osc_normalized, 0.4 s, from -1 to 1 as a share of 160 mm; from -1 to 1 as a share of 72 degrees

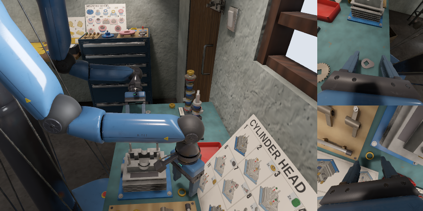R 521 -217 43, 0 0 -100, -61 80 0, 60. L 334 126 53, 4 -76 -64, -100 -5 0, 62. Base. Camera 447 -606 589, -1 84 -54, 100 0 -2

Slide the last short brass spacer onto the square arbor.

[-0.007, 0.003, -0.170, 0.000, 0.000, 0.000, 0.23, 0.000, 0.000, 0.000, 0.000, 0.000, 0.000, -0.33, 0.000, 0.000, 0.000]
